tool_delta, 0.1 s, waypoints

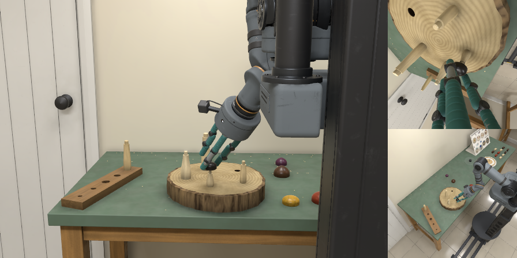R 39 331 1096, -40 77 49, 49 64 -60, 40. Base. Camera 1274, 0 22 98, 100 0 0

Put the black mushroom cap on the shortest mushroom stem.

R500508509500500500461
